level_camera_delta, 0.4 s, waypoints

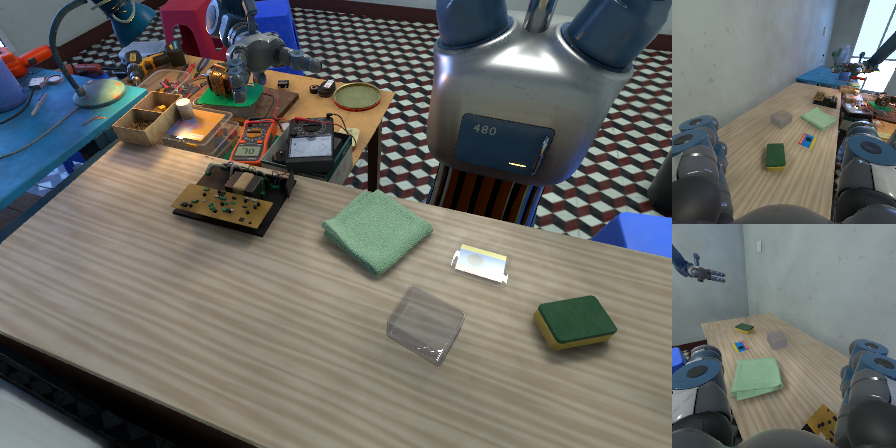R -123 336 644, 50 8 -86, -86 -3 -51, 115, tips 0 -72 116, 15 70 117, -15 70 117. L 533 317 325, -99 8 -8, -9 -11 99, 115, tips 0 72 116, 15 -71 117, -15 -71 117. Camera 598, -4 75 66, 100 5 0

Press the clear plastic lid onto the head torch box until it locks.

R512507488504504501487t500511500i500488500m500488500 L500500500
